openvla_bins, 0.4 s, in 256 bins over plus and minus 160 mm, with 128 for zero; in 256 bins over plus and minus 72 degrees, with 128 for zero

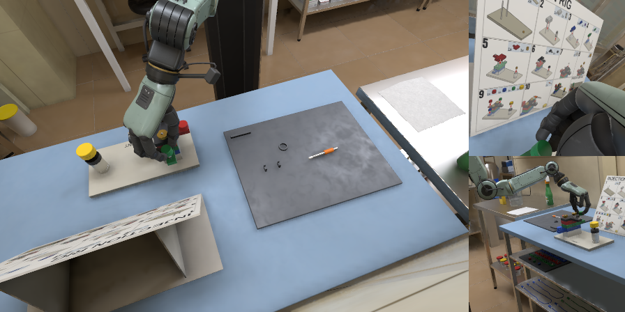R -163 -21 582, 4 53 85, -63 67 -39, 18, tips 19 39 148, 30 76 150, 8 75 149, -13 51 68. Base. Camera 600, -4 -53 -85

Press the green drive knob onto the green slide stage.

129 135 140 128 128 128 6 128 128 128 128 128 128 128 128 128 128 128 128 128 128 128
